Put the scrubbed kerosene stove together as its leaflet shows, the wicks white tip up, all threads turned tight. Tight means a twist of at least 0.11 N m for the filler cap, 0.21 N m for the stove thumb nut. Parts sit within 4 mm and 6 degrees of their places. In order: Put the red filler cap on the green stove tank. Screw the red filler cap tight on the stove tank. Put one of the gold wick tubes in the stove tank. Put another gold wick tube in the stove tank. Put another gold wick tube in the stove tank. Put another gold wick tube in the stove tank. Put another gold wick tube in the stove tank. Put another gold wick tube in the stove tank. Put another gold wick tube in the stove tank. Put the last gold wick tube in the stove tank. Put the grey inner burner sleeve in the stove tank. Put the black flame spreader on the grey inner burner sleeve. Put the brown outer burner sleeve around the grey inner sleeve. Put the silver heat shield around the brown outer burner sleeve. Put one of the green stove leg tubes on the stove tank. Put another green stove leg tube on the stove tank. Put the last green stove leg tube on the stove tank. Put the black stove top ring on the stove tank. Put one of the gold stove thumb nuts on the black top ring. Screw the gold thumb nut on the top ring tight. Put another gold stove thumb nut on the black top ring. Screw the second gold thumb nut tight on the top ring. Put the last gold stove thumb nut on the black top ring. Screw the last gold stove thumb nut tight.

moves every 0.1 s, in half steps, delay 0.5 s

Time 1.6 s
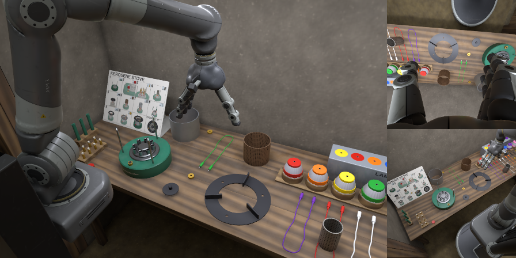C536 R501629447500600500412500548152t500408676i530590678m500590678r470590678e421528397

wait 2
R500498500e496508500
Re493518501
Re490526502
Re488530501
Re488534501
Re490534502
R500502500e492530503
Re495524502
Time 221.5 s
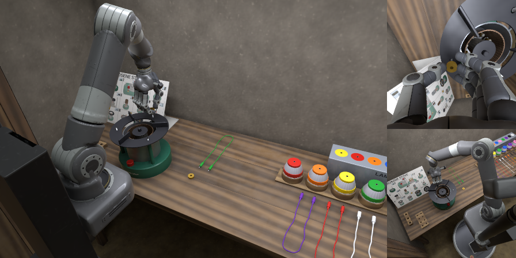C536 R436679546499600500429499429023t500476676i530517677m500523679r470519677e440559460

hold
R500504500500544500500t500506498i500499500m500492498r500499500
R502504501500588500500
R500504500498604499500
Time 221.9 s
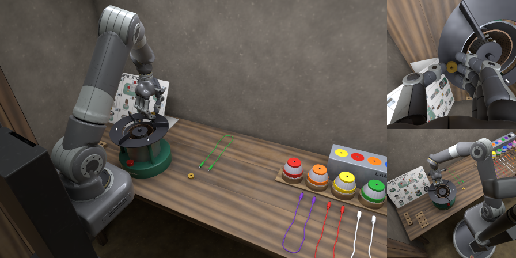C536 R436685546498600501429499429023t500476676i530517677m500523679r470519677e442561462

R500504500498606499500
R502502501498608499500
R501502498498610499500
R500504500498610499500
R502502501500610500500
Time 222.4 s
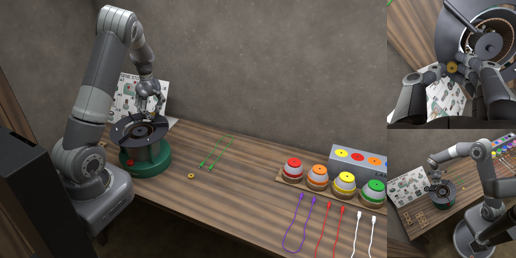C536 R436685546499600501410499455022t500477675i530516677m500523679r470519677e439560463

R502502501500608500500
R500502500500608500500
R502502501500608500500t500504499
R502504501500608500500e464498509
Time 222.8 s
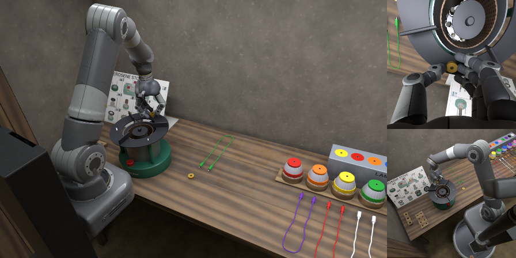C536 R436685545500600501406500534022t500477675i530516677m500523679r470518677e432559464

R502504501500608500500
R500502500500608500500
R500502500500608500500
R502502501500608500500
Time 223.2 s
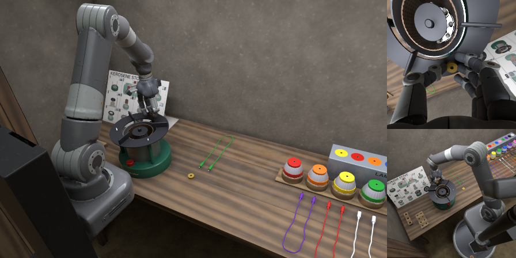C536 R436685545500600500462500592022t500477675i530516677m500523679r470518677e426558466

R502502501500606500500
R502504501500606500500
R502504501500608500500
R500502500500608500500m500493498
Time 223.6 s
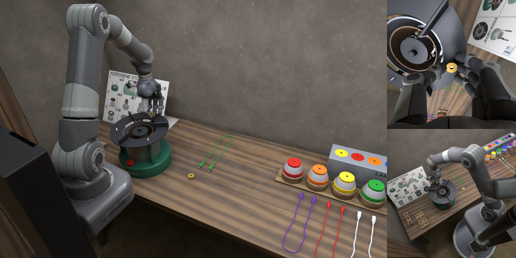C536 R436685545500600500542500591022t500477675i530516677m500522679r470518677e419558467

R500502500500608500500
R502504501500608500500
R502502501500606500500
R502502501500608500500
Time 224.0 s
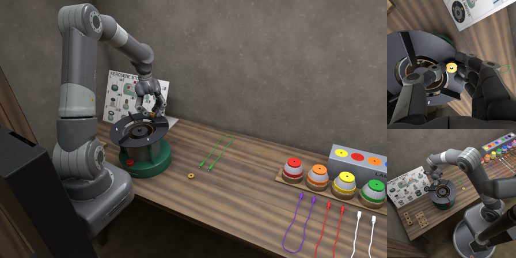C536 R436685545500600500591500541022t500476676i530516677m500522679r470518677e412558469

R502504501498608499500
R502502501498608499500
R502502501500606500500
R503502499500602500500
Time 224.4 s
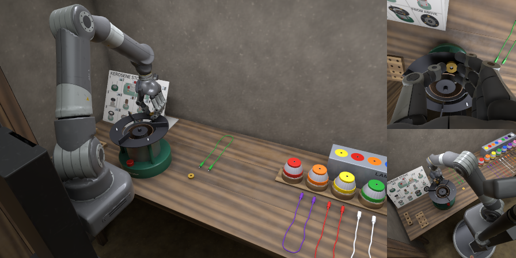C536 R436685546500600500588501452022t500476676i530516677m500522679r470518677e405559471

R502502501500566500500
R502504501500524500500
R503502499500504500500
hold
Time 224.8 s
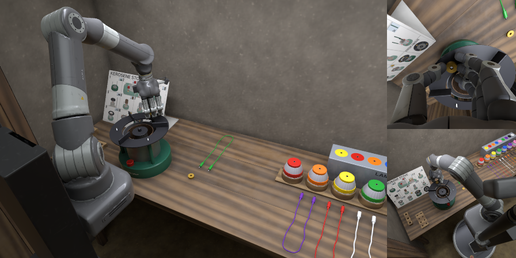C536 R436685546500600500524500403023t500476676i530516677m500522679r470518677e397562473

R500502500t500503499i500501500m500494498
Rt500501500i500501500m500497499
R501500498t500499500m500501500r500501500
R501494498t500498500i500502500m500502500r500502500
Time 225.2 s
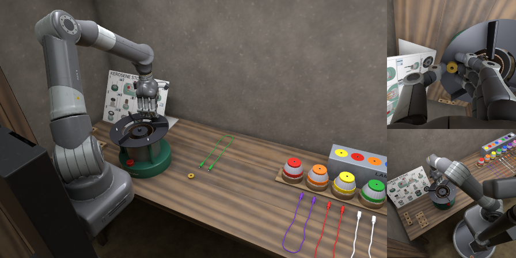C536 R436685546500600500475500403023t500477675i530516677m500523679r470518677e392564475

R500488500t500497500i500503500m500503500r500504500
R500482500t500497500i500503500m500503500
R500480500t500498500i500506501r500503501
R500486500i500506501m500500499r500503501
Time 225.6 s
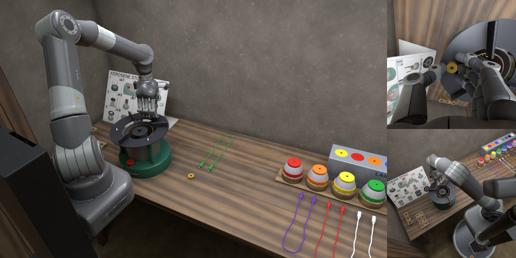C536 R436685546500600500474500403023t500476676i530516677m500523679r470518677e392564475

Rr500503501
hold
Ri500502500
R500502500500494500500t500503500i500497500m500497500r500497500
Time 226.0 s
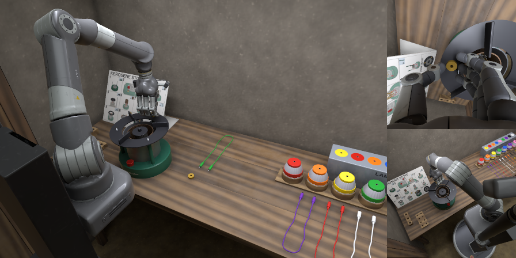C536 R436682546500600500475500403030t500473676i530519677m500526679r470522677e392563474

R501502498498458499500t500510500i500490500m500489500r500490500
R501500498498418499500t500504499i500498500m500498500r500498500
R501500498500398500500t500502500i500499500m500498500r500498500
R500500500500392500500t500504500i500496500m500495500r500496500
R500500500498392499500i500495500m500495500
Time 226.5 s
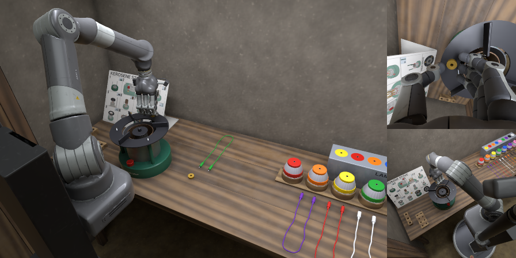C536 R436681546500600500475500403030t500473676i530524678m500526678r470525678e392562473

R499500502498392499500i500495500m500495500
R500500500498392499500t500505498i500497499m500497499r500497499
R501500498500392500500t500502500i500499500m500498500r500499500
R501500498500394500500t500504499i500498499m500498499r500498499
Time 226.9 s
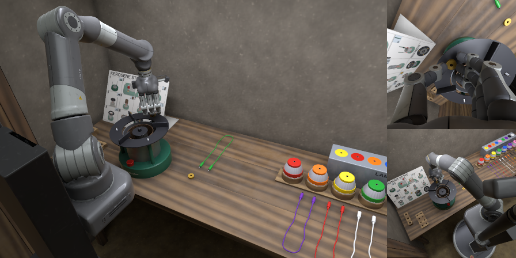C536 R436681546500600499516499401018t500478675i530520678m500520678r470520678e397560471

R500500500500394500500t500507498i500496499m500496499r500496499
R499500502500394500500t500500501i500500501m500499500r500499500
R500500500500392500500t500497502i500501501m500501501r500501501
R501502498500392500500t500496502
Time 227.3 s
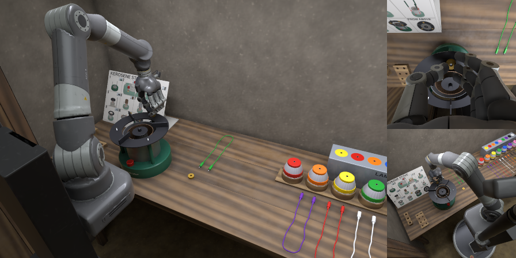C536 R436681546502600499583498445010t500482676i530515678m500516678r470515678e404558469

R501502498499392502500
R500500500499392502500t500499500r500501500
R500500500500394500500
R500500500500394500500
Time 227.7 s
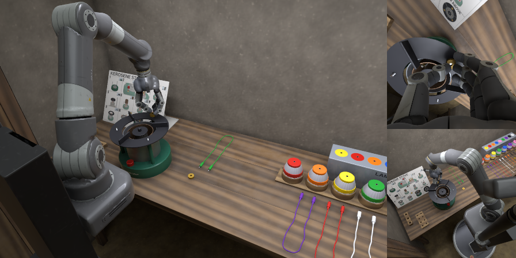C536 R436681546502600501594498533002t500487674i530513677m500512677r470512677e411556467

R500500500500392500500
R500502500500394500500
R501502498500396500500
R500502500500396500500
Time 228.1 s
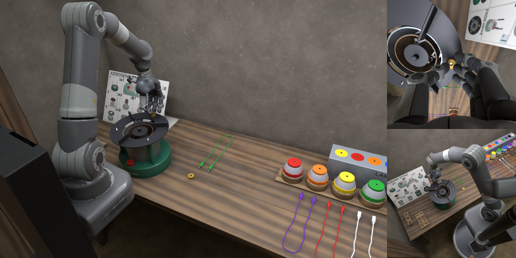C536 R436681546501600502539498592007t500484676i530514678m500514678r470514678e418556465

R500500500500394500500
R500500500500394500500
R500500500500392500500
R500502500500392500500
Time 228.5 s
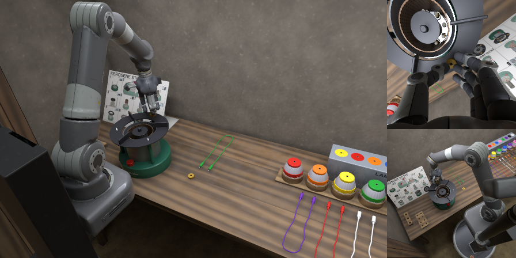C536 R436681546500600502460498592007t500484676i530514678m500514678r470514678e424556463

R500502500500392500500
R500500500500392500500e521508499
R500500500500396500500
R500508500500430500500
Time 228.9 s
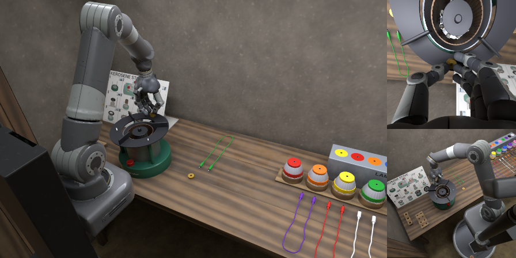C536 R436681546498600501406498535007t500484676i530514678m500514678r470514678e431557463

R501518498
R500516500500496500500
hold
R502512501
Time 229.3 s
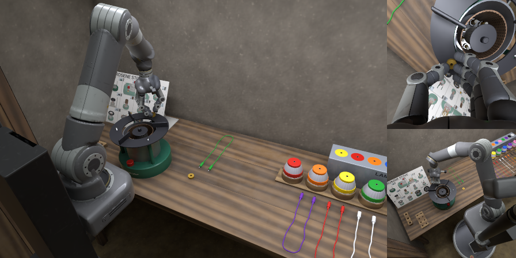C536 R436681546498600500407498464007t500484676i530514678m500514678r470514678e437559462

Rm500502502
R502512501500504500500
R502512501500538500500m500503502
R502512501500582500500
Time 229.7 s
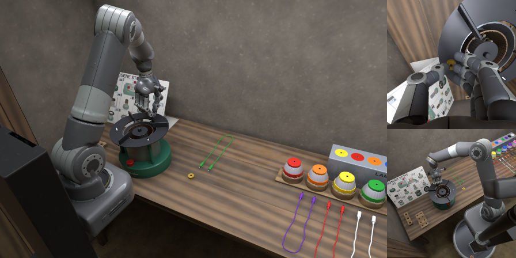C536 R436682545498600499429498429006t500484676i530514678m500513677r470514678e439560463

R502512501499604497500m500503503
R502512501499610497500m500504503
R502512501500610500500
R502512501500610500500
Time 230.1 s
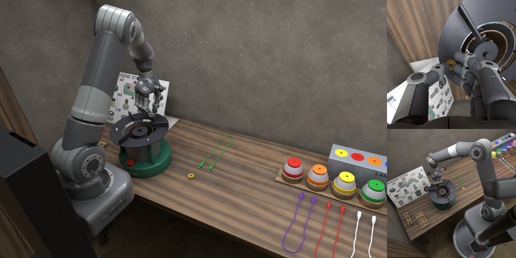C536 R436682545498600499429498429006t500484676i530514678m500513677r470514678e439561463

R504512502500612500500m500505504
R502512501498612499500
R504512502498610499500m500506504
R504512500499610497500
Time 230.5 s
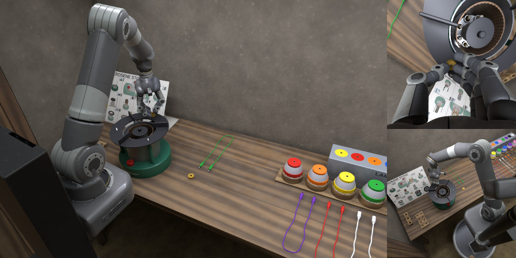C536 R436682545498600500400498491006t500484676i530514678m500513677r470514678e434559463

R504512500499612497500m500508504
R504514500500612500500
R504514500500610500500m500508504
R504512497498610499500m500510504
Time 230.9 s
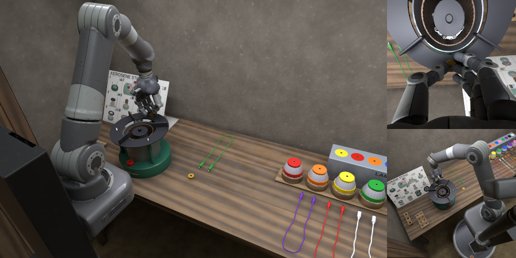C536 R436682545498600502426497567005t500484676i530514678m500512677r470514678e428557464

R504512497497610501500
R504514497497612501500m500511504
R504514497498610499500m500511504
R502512496498610499500m500512504
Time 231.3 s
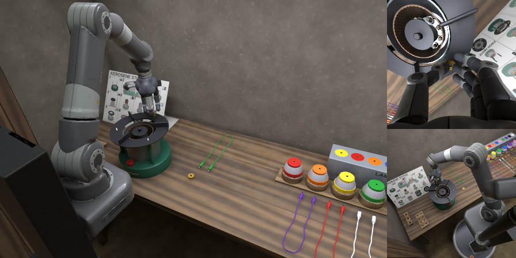C536 R436682546500600503488497599005t500484676i530514678m500512677r470514678e421556465

R502512496499610502500
R503512499499612502500m500512505
R503512499500612500500m500512505
R501512498498610499500m500513505
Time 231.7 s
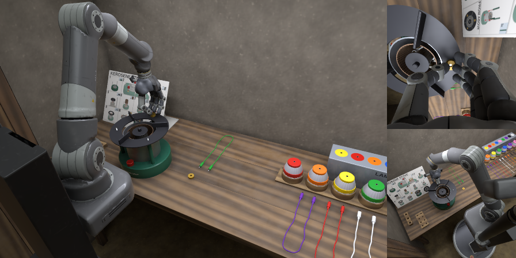C536 R436682546501600502565498576005t500484676i530514678m500512677r470514678e414557467

R502512496499610502500e459516519
R502514496499612502500m500513505e459518519
R499514497500610500500m500513505e464518518
R499514497500610500500m500514505
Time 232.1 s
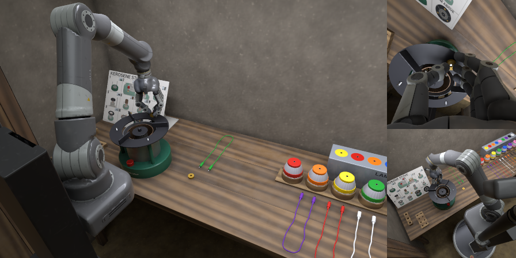C536 R436682546502600500600498494006t500484676i530514678m500513677r470514678e407558469

R499514497500612500500
R499512497499608502500
R499506497499574502500
R498496499500528500500
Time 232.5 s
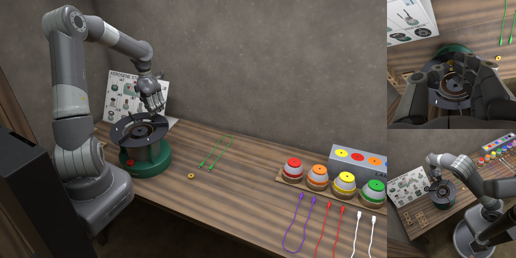C536 R437682546501600499564498423006t500484676i530514678m500513677r470514678e399560472

R498494499500470500500
R501496498500422500500m500501500
R503498499500398500500m500491497
R500500500500394500500m500490496
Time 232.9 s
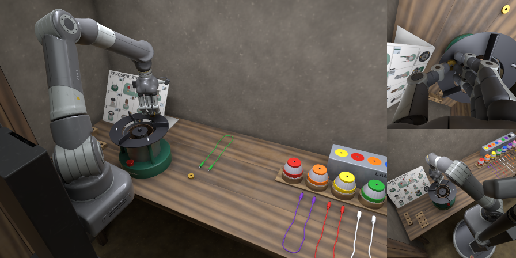C536 R437682546500600498488498401007t500484676i530514678m500514678r470514678e392564474

R499500502502392501500m500493497
R500500500502392501500m500496499
R501500498500392500500
R500502500500394500500m500499500
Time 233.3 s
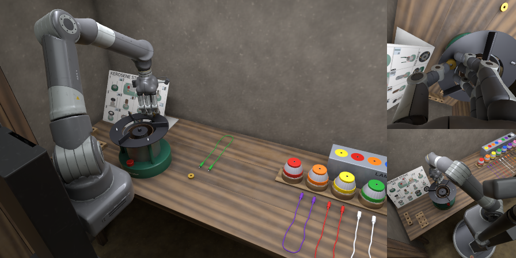C536 R436681545500600498505498400018t500484676i530514678m500525682r470514678e393563473

R499502502500394500500
R500500500500394500500
R501500498500392500500
R500500500500392500500
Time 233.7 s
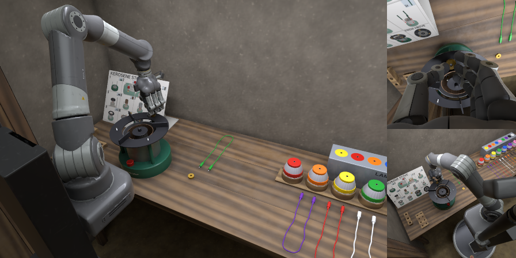C536 R436681546501600499569498428009t500484676i530514678m500516678r470514678e401559470

R500500500500392500500
R500502500499394502500
R500502500499394502500
R500502500500392500500
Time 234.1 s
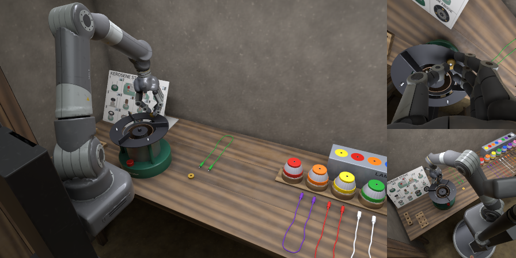C536 R436681546502600500599498511008t500484676i530514678m500515678r470514678e408557468

R501500498500392500500
R501500498500392500500
R500500500500392500500
R500502500500394500500
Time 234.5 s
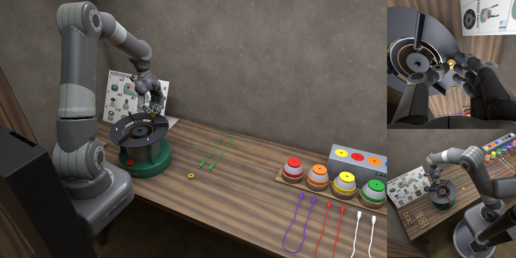C536 R436681546501600502559498580008t500484676i530514678m500515678r470514678e415556466

R500502500500394500500
R500502500500392500500
R500500500500392500500
R500500500500394500500
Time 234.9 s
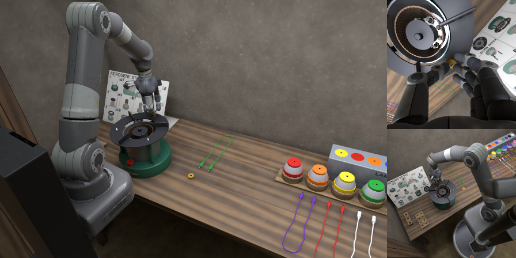C536 R436681546500600502481498598008t500484676i530514678m500515678r470514678e422556464

R500500500500394500500
R500502500498392499500
R502502501500392500500
R500502500500396500500e521508499
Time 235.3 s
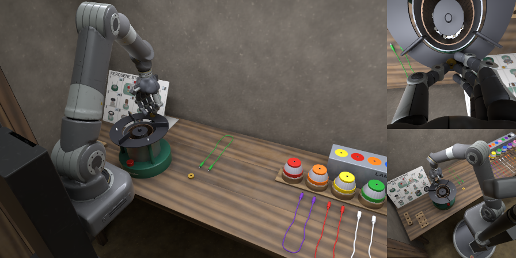C536 R436681546499600502415498553008t500484676i530514678m500515678r470514678e428557463

R501508498500430500500
R498516499500472500500
R500516500
hold
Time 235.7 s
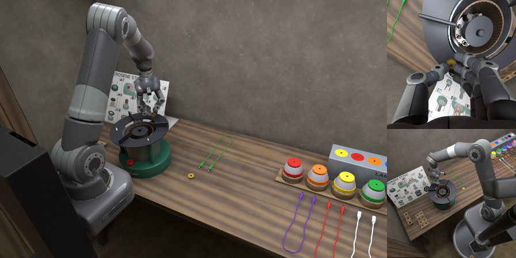C536 R436681545498600500403498474008t500484676i530514678m500515678r470514678e435559463

hold
R502512501500546500500m500502502
R502512501500592500500
R502512501500610500500
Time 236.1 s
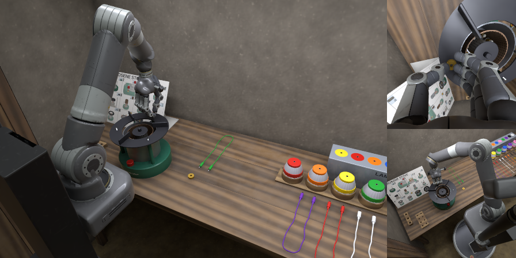C536 R436682545499600499429498429007t500484676i530514678m500514677r470514678e438560463

R502512501500612500500m500502503
R502512501500610500500
R504512502498610499500t500499500m500503503
R504512502498610499500
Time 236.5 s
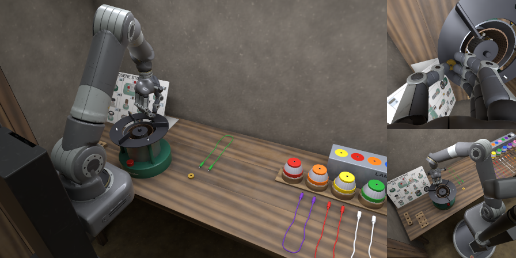C536 R436682545498600499421498439007t500484676i530514678m500514677r470514678e438560463

R504512500499612497500m500504503
R504512500499612497500m500505503
R504512500498610499500
R504512500500610500500t500501500m500505503
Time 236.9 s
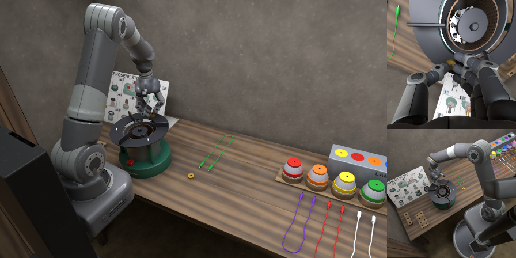C536 R436682545497600501400497506006t500483676i530514678m500513677r470514678e432558463

R505512498500610500500m500506503
R504512497498610499500
R504512497498612499500m500507504
R504512497497612501500m500507504
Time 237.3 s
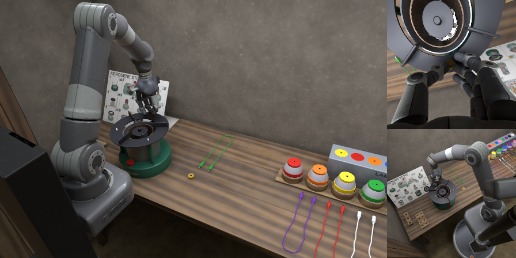C536 R436682546499600502445498583007t500483676i530514678m500513677r470514678e425557464

R504512497497610501500m500508504
R502514496497610501500
R502514496498610499500m500509504e460510518
R502514496500610500500m500510504e460512518
